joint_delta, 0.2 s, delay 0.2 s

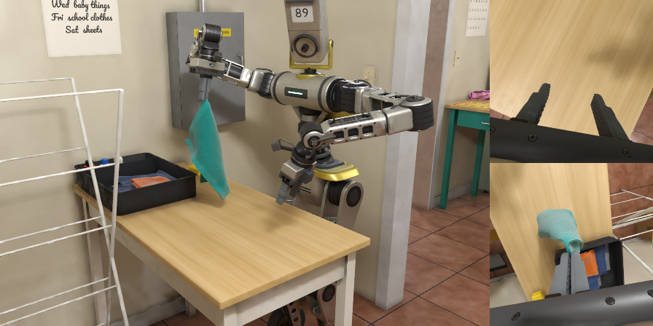R joints 114 34 -79 100 104 -103 -22, 427 -115 408, 21 3 -98, 98 2 21, 2. L joints 90 76 -101 114 101 -63 -42, 393 273 155, 9 -37 -93, -97 -25 1, 60. Torso joints 471. Base. Camera 1256 1225 631, -57 -77 -28, -80 60 -1

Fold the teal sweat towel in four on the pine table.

R486502515507489490346498 L492464520493536518483500 B500500500
